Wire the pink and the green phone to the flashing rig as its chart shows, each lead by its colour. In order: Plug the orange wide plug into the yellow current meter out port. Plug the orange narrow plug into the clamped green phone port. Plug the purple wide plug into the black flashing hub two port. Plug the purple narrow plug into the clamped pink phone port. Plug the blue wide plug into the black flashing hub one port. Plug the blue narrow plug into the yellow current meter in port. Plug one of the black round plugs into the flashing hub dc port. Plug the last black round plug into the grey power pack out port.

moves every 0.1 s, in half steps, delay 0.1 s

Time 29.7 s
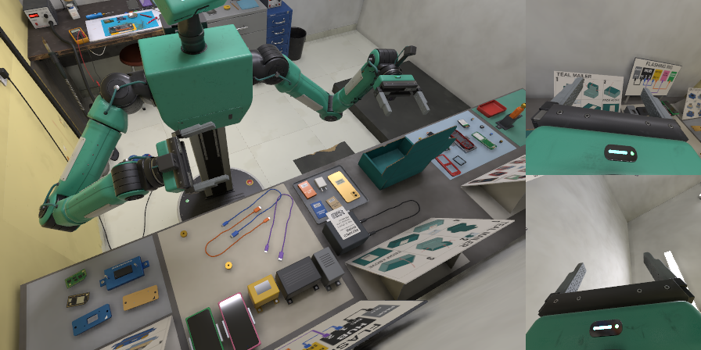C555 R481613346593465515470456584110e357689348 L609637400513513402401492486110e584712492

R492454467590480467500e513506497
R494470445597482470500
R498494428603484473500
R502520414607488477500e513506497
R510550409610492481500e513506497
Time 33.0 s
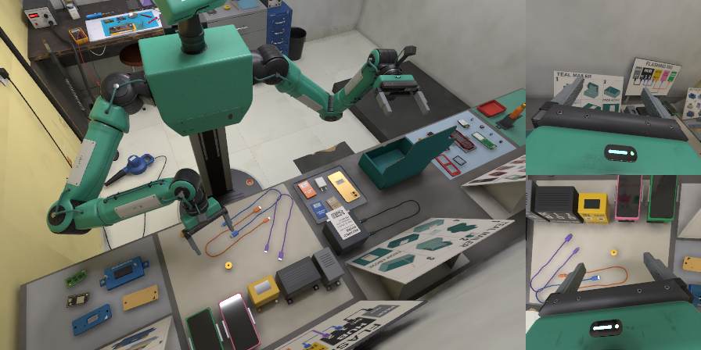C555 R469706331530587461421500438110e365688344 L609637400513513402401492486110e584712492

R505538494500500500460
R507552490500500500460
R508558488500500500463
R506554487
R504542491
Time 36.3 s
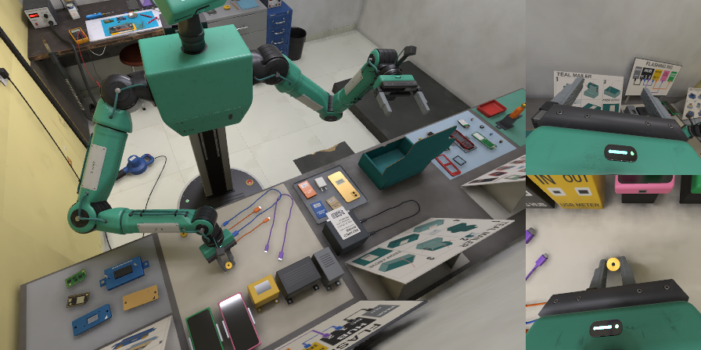C555 R477747324530587461421500439024e367704353 L609637400513513402401492486110e584712492

R497494501
R497476501
R500456500
R509438491
R519438480
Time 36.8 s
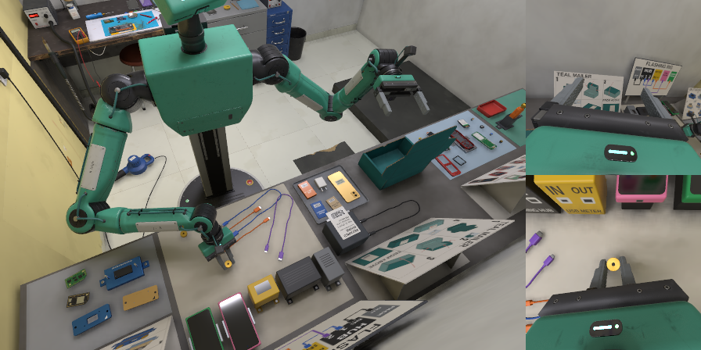C555 R477741324530587460421500439024e368703352 L609637400513513402401492486110e584712492

R527476473e532484480
R528524471
R519548480
R506550492
R500540500
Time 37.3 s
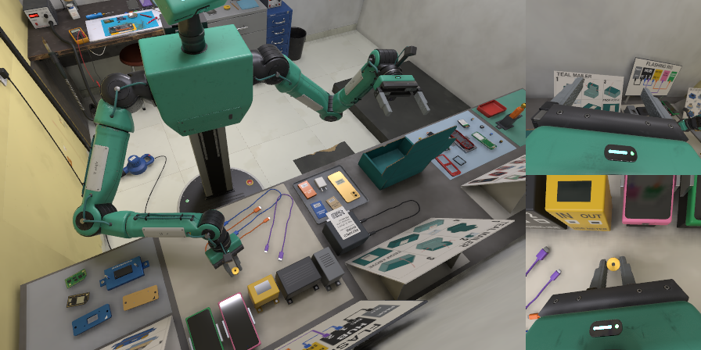C555 R484742318530587461421500439024e374701349 L609637400513513402401492486110e584712492

R496528503 L496496503
R496514503
hold
hold
R497502501502500501511
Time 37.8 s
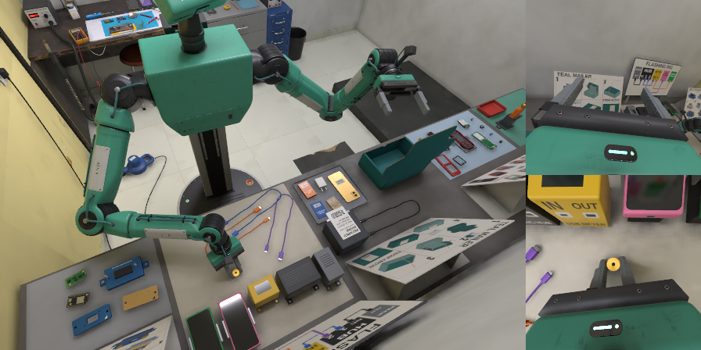C555 R484747318531587460421500439024e374704351 L609637400513513402401492486110e584712492

hold
hold
hold
R497488501
R498468504
R500448513498494499497
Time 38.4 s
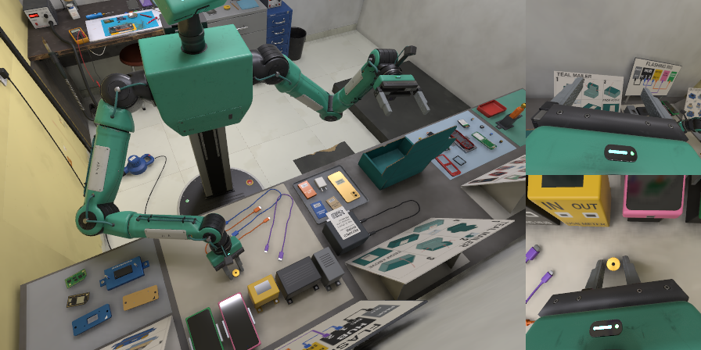C555 R483746318530587461421500439035e375703351 L609637400513513402401492486110e584712492

R504438529500482500500
R505442540500474500500e491470482
R506456541500468500500
R505470540500464500500
R505476540501462498500
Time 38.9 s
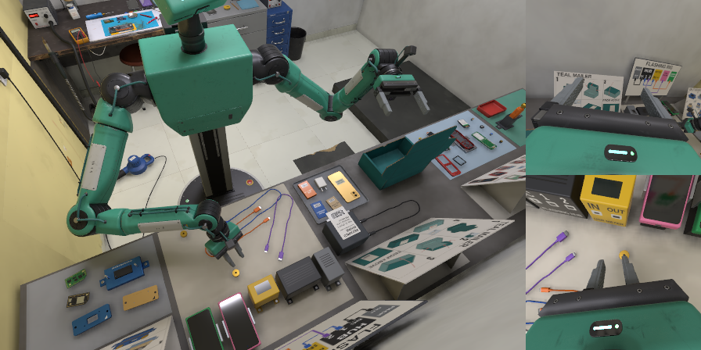C555 R485733326537587467435500424032e372698347 L609637400513513402401492486110e584712492

R505478543503462499500
R505478543502464501500
R505480543500464500500
R505482545500462500500
R505482545500462500500
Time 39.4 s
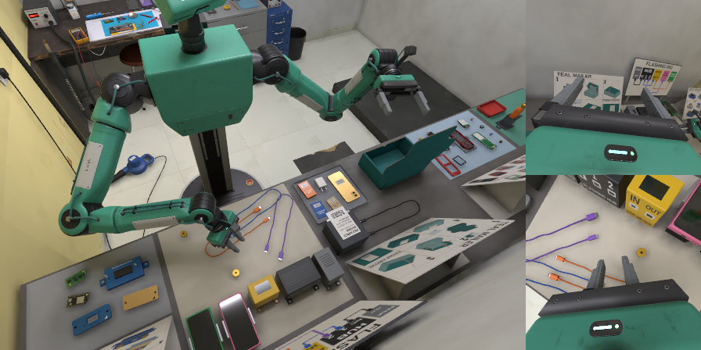C555 R487728337546587482464500407032e370693345 L609637400513513402401492486110e584712492

R505480545500464500500
R505482545500464500500
R505482545500464500500
R505482545502462501500
R505482545502462501500
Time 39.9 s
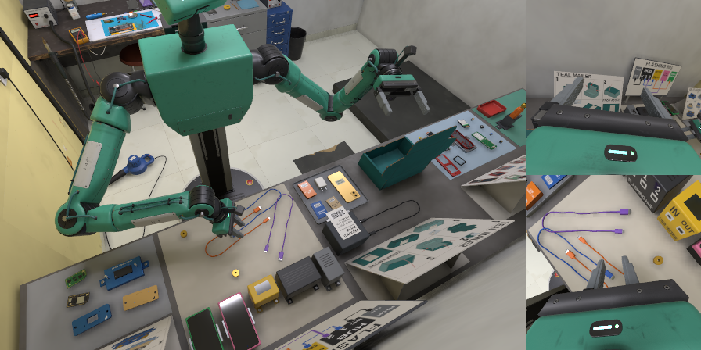C555 R488723349549587498498499400032e370690344 L609637400513513402401492486110e584712492

R505482545501464498500
R503482544501464498500
R503482544500464500500e517484488
R505484545500464500500
R506486546500462500500
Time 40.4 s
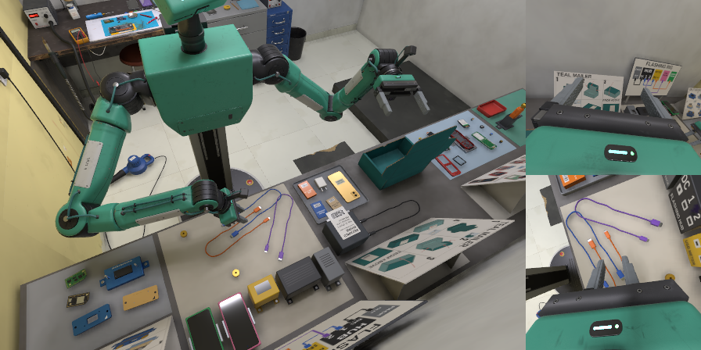C555 R490719361546587515531500405032e373687341 L609637400513513402401493486110e584712492

R506490547500462500500
R506498547500464500500
R508510551500466500500
R512522544500472500500
R514532531500482500500
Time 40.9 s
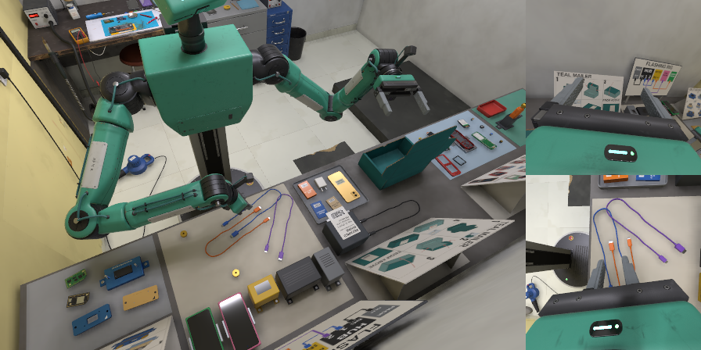C555 R492719373539588529561500421032e380686340 L609637400513513402401492486110e584712492

R509530518500492500500
hold
hold
R497498501
hold
hold
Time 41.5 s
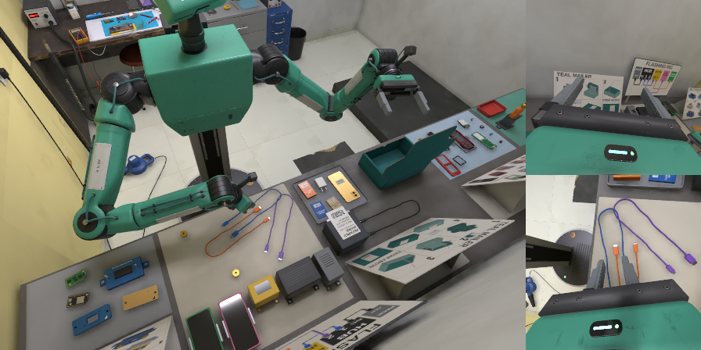C555 R494724376537588531565500424032e384689340 L609637400513513402401493486110e584712492

R503518504500502500500
R507538508500504500500
R513552511500504500500
R514558512500506500500
R514554512500506500500
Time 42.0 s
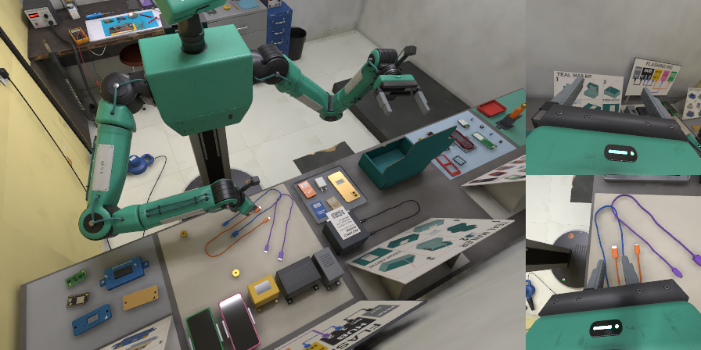C555 R497733378537588531563500423032e385693342 L609637400513513402401492486110e584712492

R511544510
R504524504
hold
hold
hold
hold
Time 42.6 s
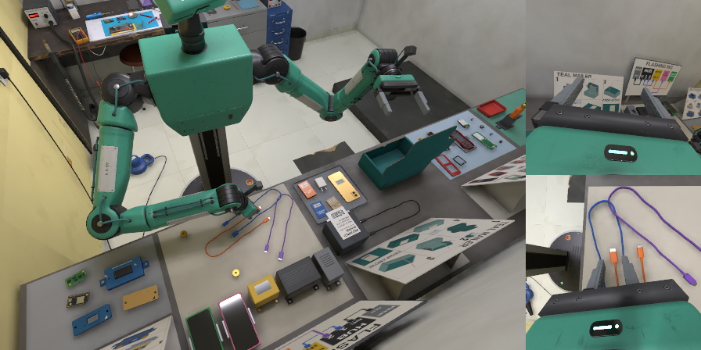C555 R499741379538588530562500421032e387698345 L609637400513513402401493486110e584712492

R503516508500502500492
R507534512
R505538512
R502528505498500499500
R496514503
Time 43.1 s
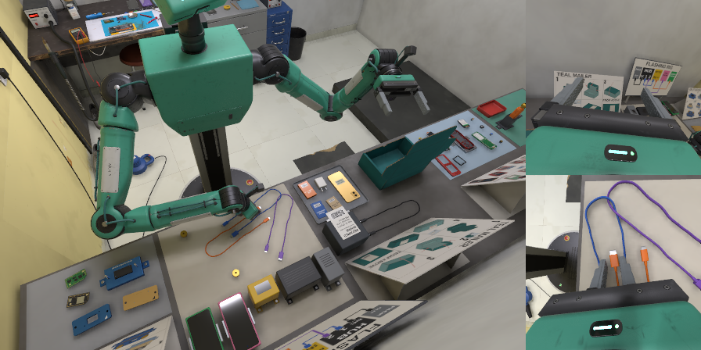C555 R500747381538588529561500421024e388701347 L609637400513513402401492486110e584712492

hold
R497508501
hold
R497506501
R497502501
R500498500
hold
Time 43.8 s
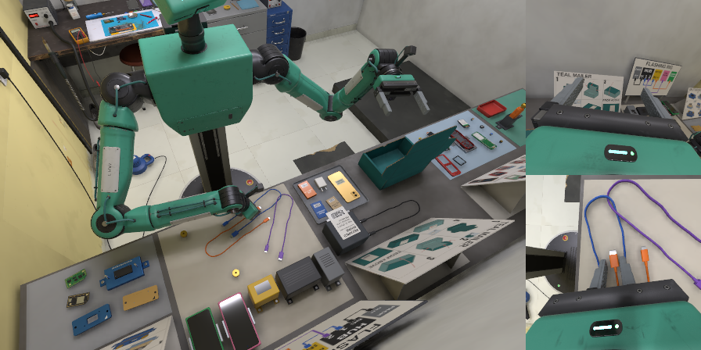C555 R500747381539588529561499421024e388702347 L609637400513513402401492486110e584712492

hold
R498500499
R498500499500500500476
hold
R497500501
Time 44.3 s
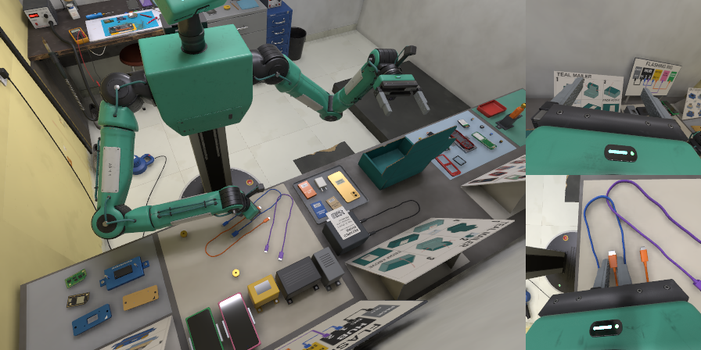C555 R501747381538588529561500421015e388702347 L609637400513513402401492486110e584712492

R497500501
R497496501
R497476501500502500500
R497452496500506500500e504476484
R495440487500516500500
R493440479500528500500
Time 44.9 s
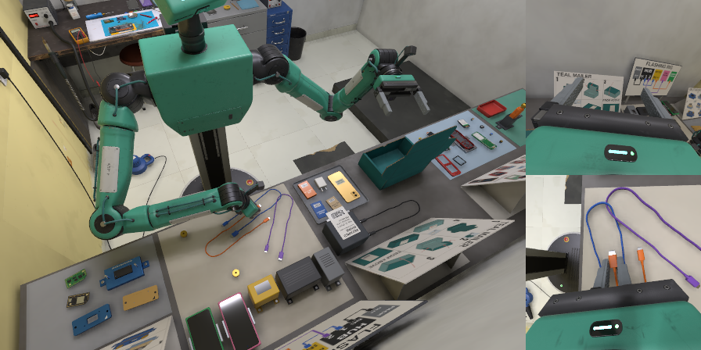C555 R501741380539588527558500419015e388699346 L609637400513513402401492486110e584712492

R491452473500534500500
R491468469500536500500
R489478463500538500500
R488484461500538500500
R489488459500538500500
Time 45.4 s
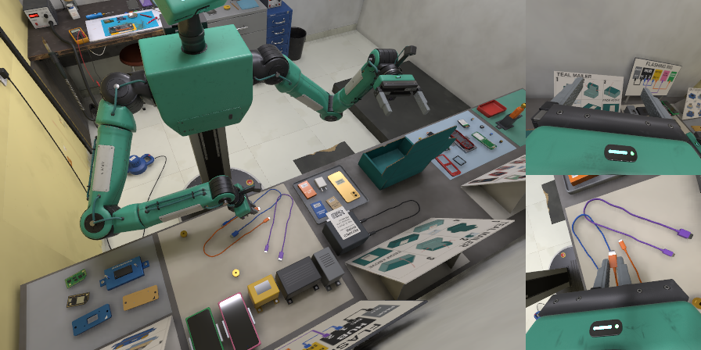C555 R499731371546588514529500404015e384696344 L609637400513513402401492486110e584712492

R487494458500536500500
R487496458498536499500
R487498458498538499500
R486498455500538500500
R486500455500538500500
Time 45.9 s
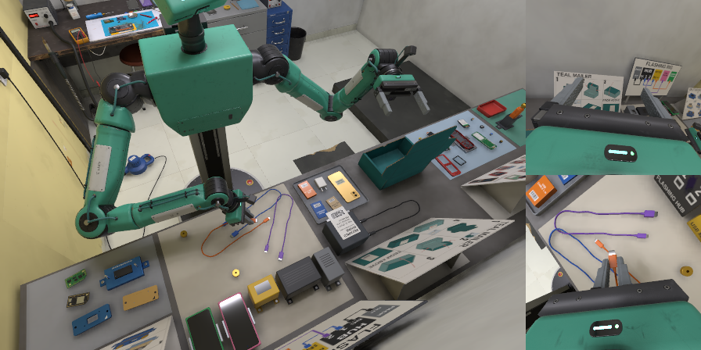C555 R496730360548588497495500400015e380697345 L609637400513513402401492486110e584712492

R486500457500538500500
R487500458498538499500
R487498458498536499500
R485500459499536502500
R486500457499538502500
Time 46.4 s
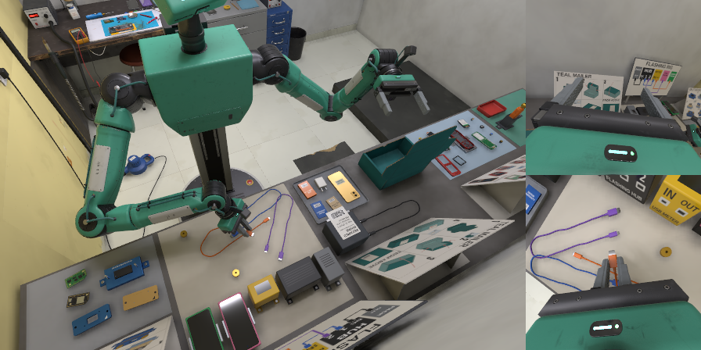C555 R493730348544588481461500408015e378699347 L609637400513513402401492486110e584712492

R486500457500538500500
R486500457500538500500
R487502458498536499500e509502500
R489502459498536499500
R488504456500538500500
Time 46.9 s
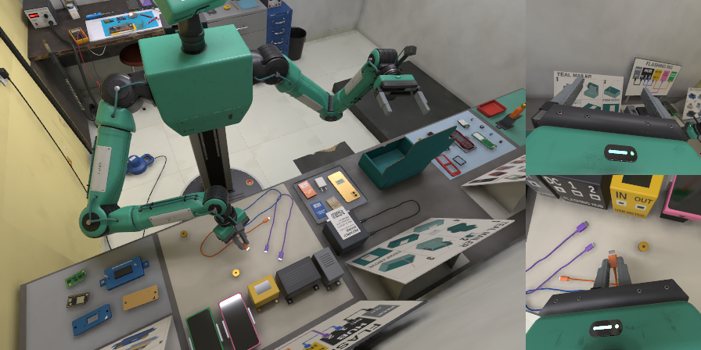C555 R490731336535588467432500427015e379701348 L609637400513513402401492486110e584712492

R490508457500538500500
R495512457499536502500
R504520455499532502500
R513526455498526499500
R514520458498516499500
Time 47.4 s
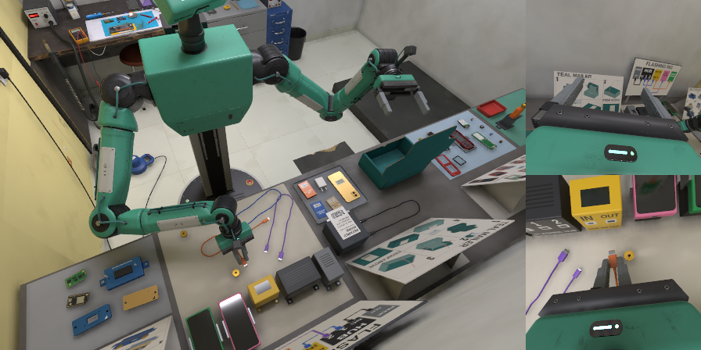C555 R490735324522588458412500452015e385704349 L609637400513513402401492486110e584712492

R513508464
R510498476
R505498489
R500498496
hold
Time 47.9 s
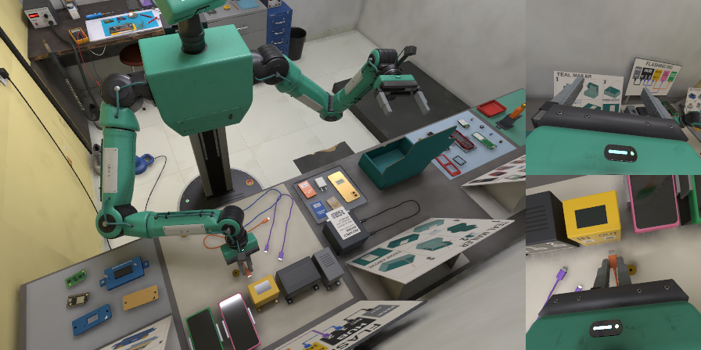C555 R493737317521588457410500456015e390704349 L609637400513513402401492486110e584712492

hold
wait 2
R502500496499502497500
R505500489497502496500
R505500485
R505498485498500499500e508492493
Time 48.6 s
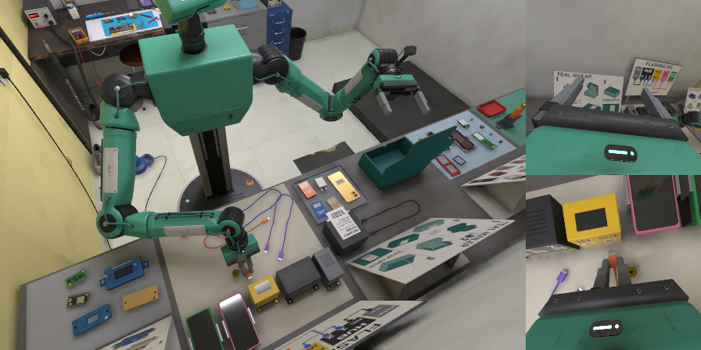C555 R494737315521587456410500457015e391704349 L609637400513513402401492486110e584712492

R504498487e508490493
R504498488
R502498492
R502498492
R501498494
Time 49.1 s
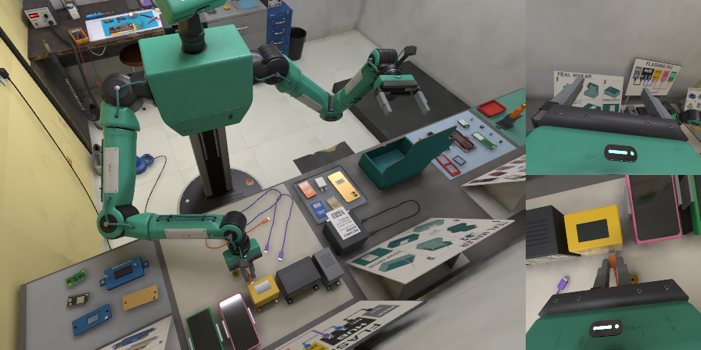C555 R496737312521587455410500457015e392703348 L609637400513513402401492486110e584712492

R501498494
R503498490
R504498487
R507498481496500498500
R508498475
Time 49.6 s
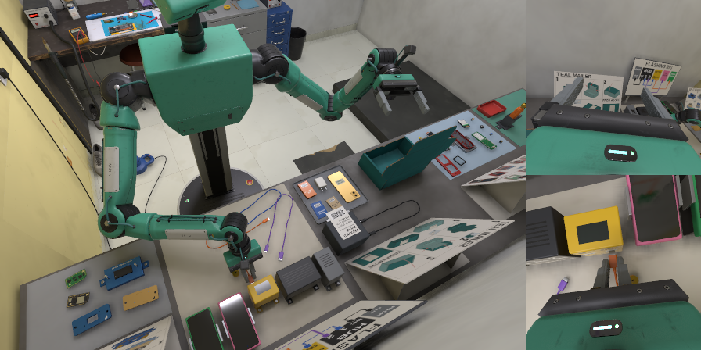C555 R496737311521588456410500457015e393702347 L609637401513513402401493486110e584712492

R510498471
R510498471
R507496477
hold
R504494488
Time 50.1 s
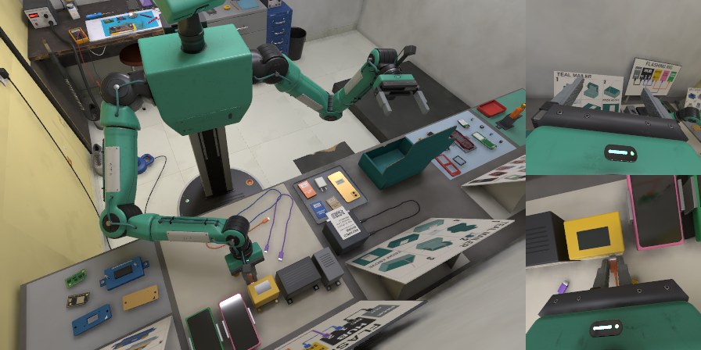C555 R497738309520588457410500457015e395702347 L609637400513513402401493486110e584712492

R502494492
R501494494
R500494496
R499494497
hold
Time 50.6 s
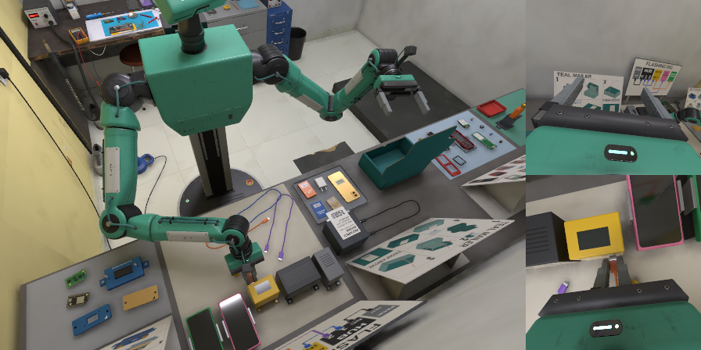C555 R497738309521587456410500457015e394702347 L609637400513513402401492486110e584712492

hold
hold
hold
R499498502500500500510
R499498502500500500505
hold
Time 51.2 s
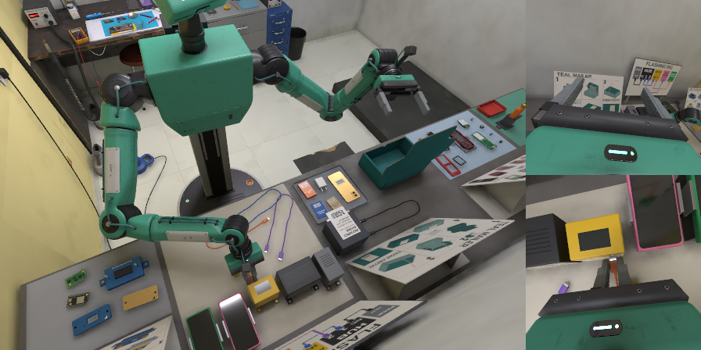C555 R497737309521587455410500457019e394702347 L609637400513513402401492486110e584712492

hold
R496498503
R496498504
R495498506
hold
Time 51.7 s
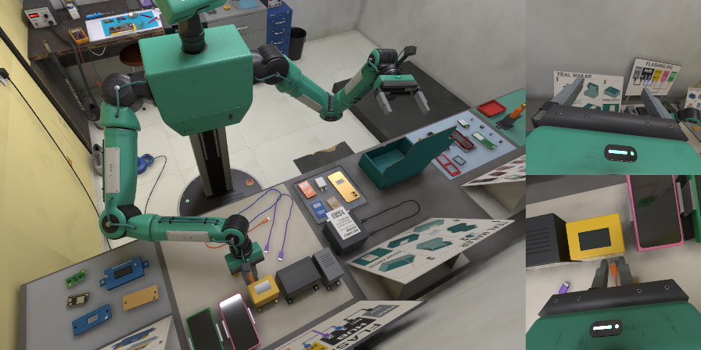C555 R497737309521587455410500457020e394702347 L609637400513513402401492486110e584712492

hold
R496498503500500500480
hold
hold
hold
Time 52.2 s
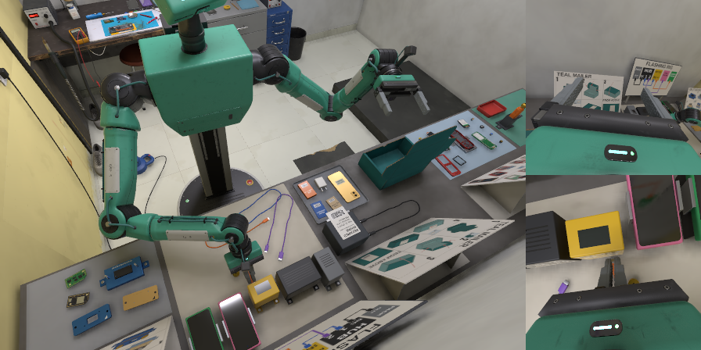C555 R497737310521587455410500457000e393702347 L609637400513513402401492486110e584712492

R500500500
R500500496
R503498490
R504496488
R504496488
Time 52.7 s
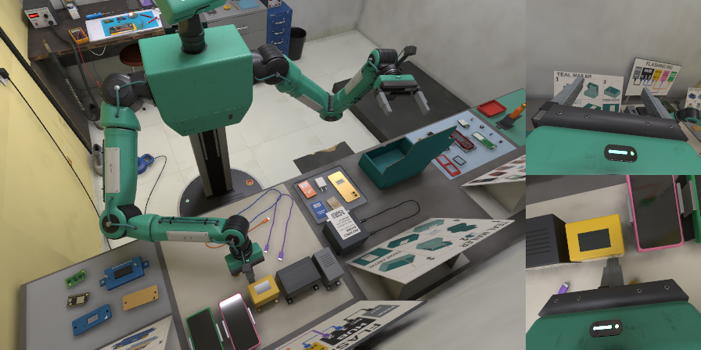C555 R497737308521587455410500457000e394702347 L609637400513513402401492486110e584712492

hold
R502498492
R500498496
R498498499
R496498503
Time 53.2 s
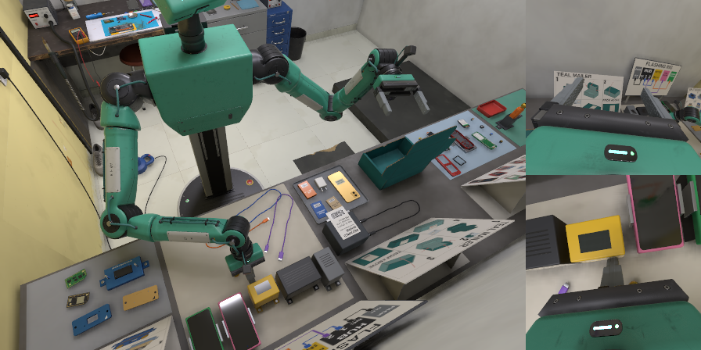C555 R497737308521587456410500457000e395702347 L609637400513513402401492486110e584712492

R496498504
hold
hold
hold
hold
R495504515498498499532
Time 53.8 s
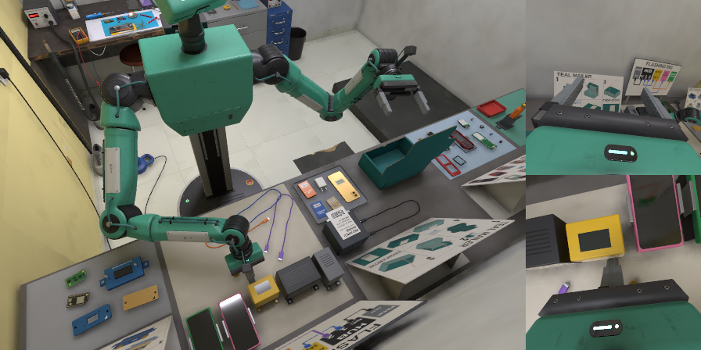C555 R497737309521587455410500457000e394702347 L609637400513513402401492486110e584712492

R493510528498496499500
R490514533498494499500
R492512530499496497500e484506505
R495508520499498497500
hold
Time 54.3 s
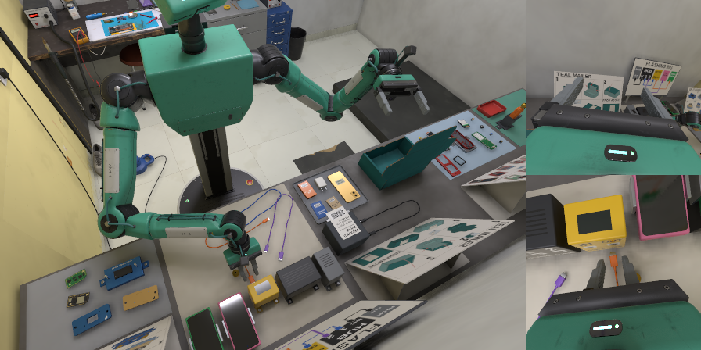C555 R496740315524586455411500454032e391704349 L609637400513513402401492486110e584712492

hold
hold
hold
R500516496499500502496
R504534488499502502500
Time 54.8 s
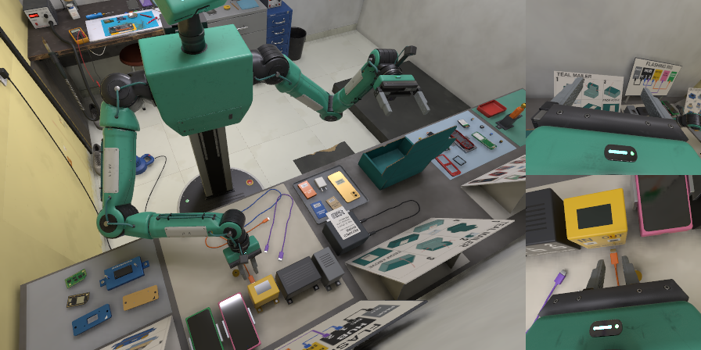C555 R496741315524586455411500454032e390705349 L609637400513513402401492486110e584712492

R502538492
R499526497
R498512499
hold
hold
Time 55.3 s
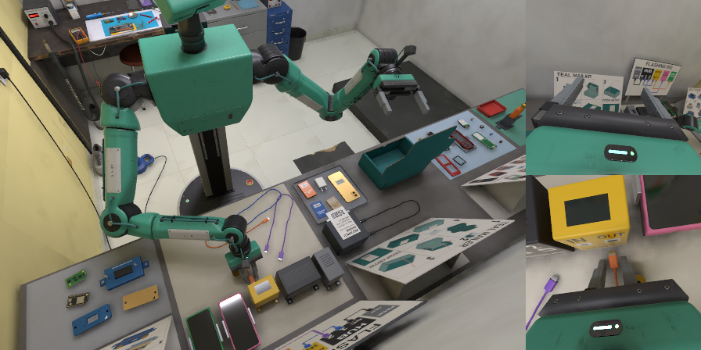C555 R497747314523586454411500455028e392707351 L609637401513513402401493486110e584712492

hold
R497502501
R497500501500500500472
hold
hold
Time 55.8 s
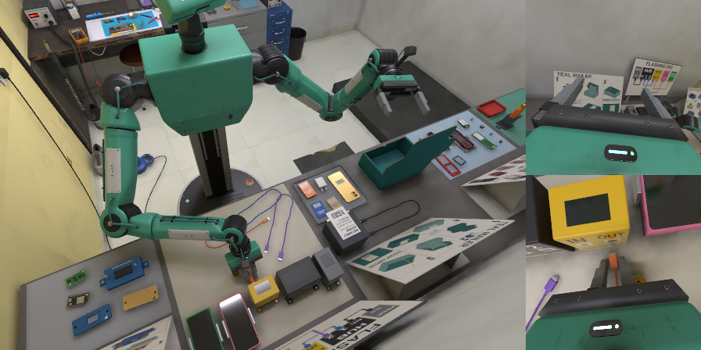C555 R497747314523586454411500455016e392707351 L609637400513513402401492486110e584712492

hold
R497496501
R493482505
R489464513
R481454520500502500500
R479456521
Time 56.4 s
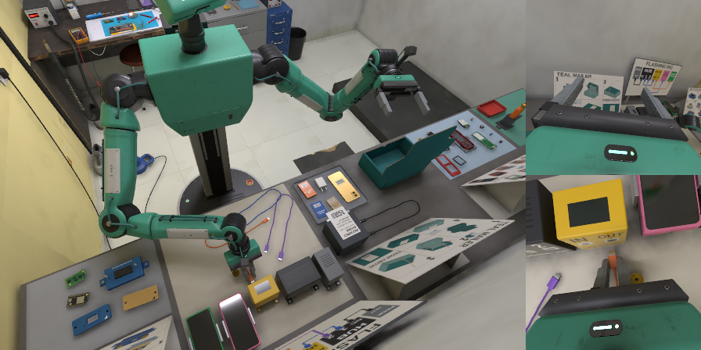C555 R496744315523586454411500455015e391706350 L609637400513513402401492486110e584712492

R488468505500502500500
R500482487
R506492483
R504496488
hold
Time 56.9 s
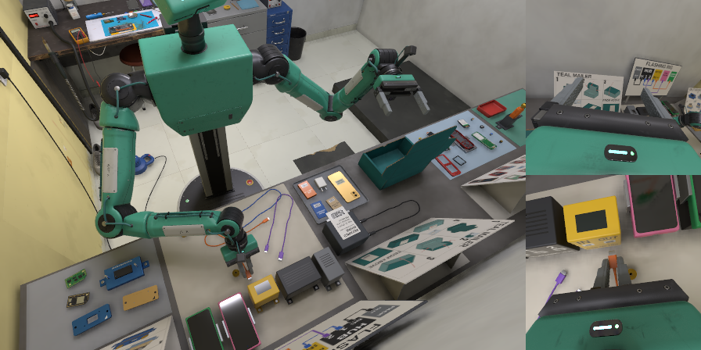C555 R494737315522586454410500456015e390704349 L609637400513513402401492486110e584712492

R497498501
Re500494496
hold
hold
hold
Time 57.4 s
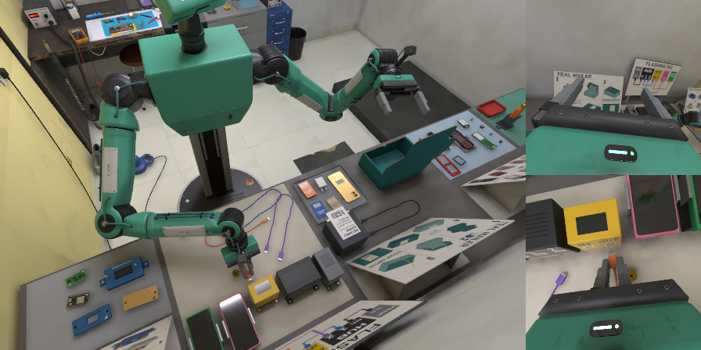C555 R494737314522586454410500456015e390703348 L609637400513513402401492486110e584712492

hold
R502498496498502499500
R504498491496504498500
R504498491
R502498492
R501498494
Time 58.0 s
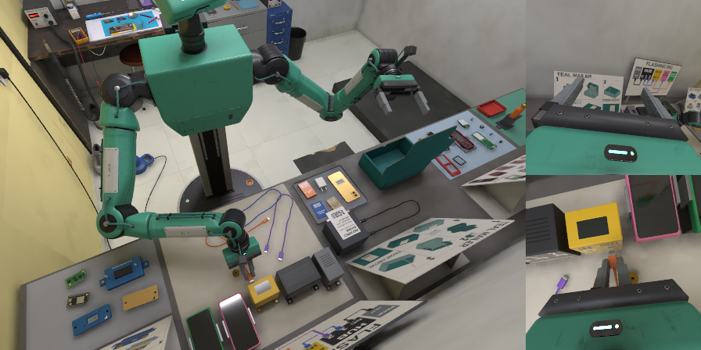C555 R495737313522585452409500457015e391703348 L609637400513513402401492486110e584712492

R501498494
R501498494
R502498492
R503498490
R504498487498500499500
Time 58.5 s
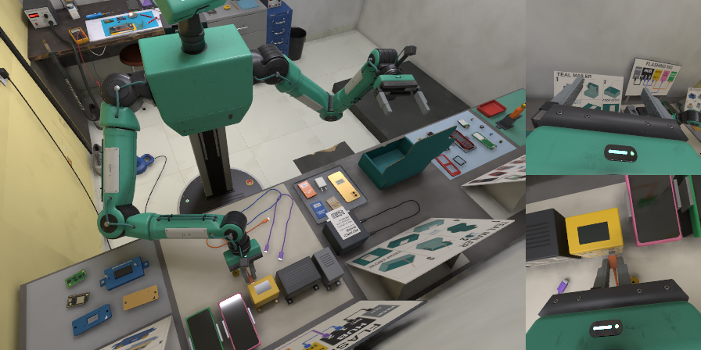C555 R496737311522585453409500457015e392703348 L609637400513513402401492486110e584712492

R505498485
R506498483
hold
hold
R500498496
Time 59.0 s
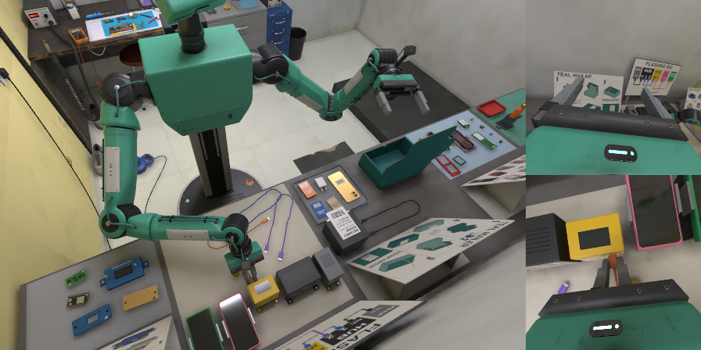C555 R497737309521586453409499458015e394702348 L609637400513513402401492486110e584712492

R498498499
R496498503
R496496504
hold
hold
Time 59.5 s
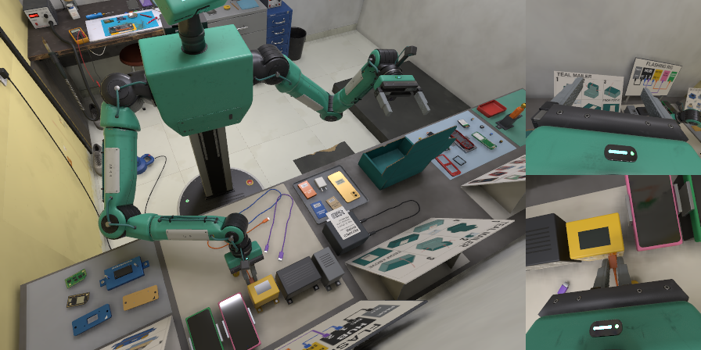C555 R497737309522585452409500457015e393703348 L609637400513513402401492486110e584712492

R496496503500500500512
R498494504
R493478514
R490464529500498500500
R491460545500488500500
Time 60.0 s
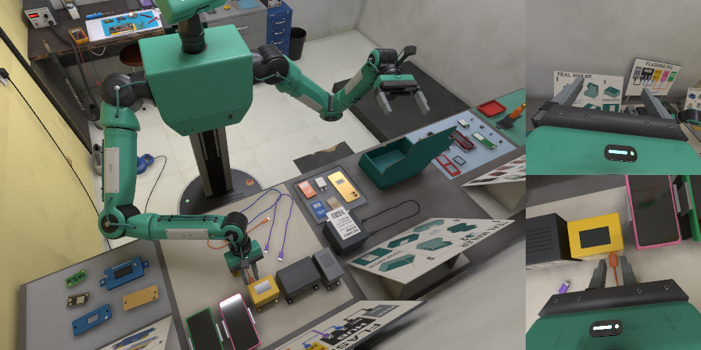C555 R496736310522585452410500457027e393703348 L609637400513513402401493486110e584712492

R496464554500474500500
R499476551500466500500e475486492
R502486546502464501500
R502492541502462501500
R505492540502462501500
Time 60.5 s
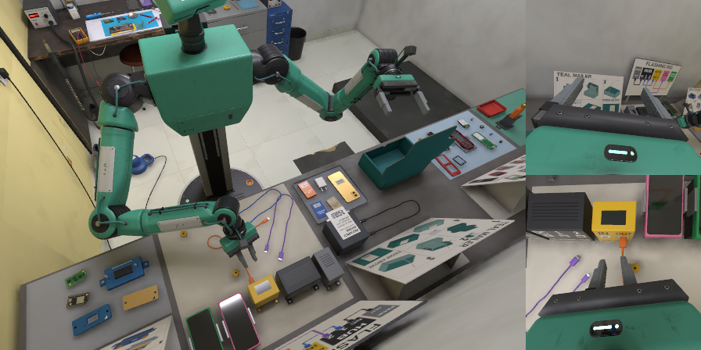C555 R496728323532585458421499438027e387700346 L609637400513513402401492486110e584712492

R506496541500462500500
R506498541500462500500
R506500541502462501500
R506500541502462501500
R506500541502462501500
